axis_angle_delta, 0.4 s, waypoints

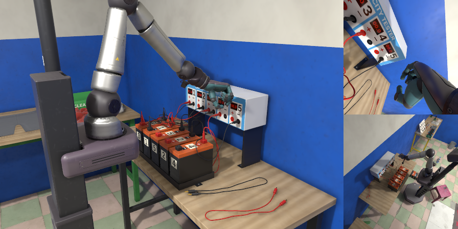R 563 -57 1155, 18 -48 -86, 98 2 20, 8, tips 18 30 107, 18 63 108, 7 44 74, -10 40 66, -21 39 60. Base. Camera -217 -892 1502, 49 81 -32, 85 -53 -2

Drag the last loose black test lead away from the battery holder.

position: 5.4 -11.1 -13.0; rotation: 0.76 0.07 -0.65 31.4; gripper: 0.8; thumb: 0.0 0.0 0.0; index: 0.0 0.0 0.0; middle: 0.0 0.0 0.0; ring: 0.0 0.0 -0.1; little: 0.0 0.0 0.0
base: 0.0 0.0 0.0
